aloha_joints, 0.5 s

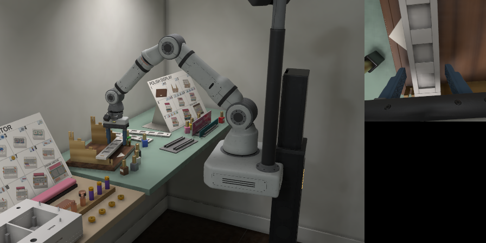R joints 3 45 91 0 44 -98, 652 -34 63, 0 0 -100, 100 8 0, 66. Torso joints 522. Camera -242 1734 807, 29 -90 -31, -95 -31 1
[0.057, 0.787, 1.593, -0.003, 0.763, -1.709, 0.60, 0.522]

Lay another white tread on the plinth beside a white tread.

[0.087, 0.724, 1.597, 0.000, 0.821, -1.647, 0.60, 0.522]
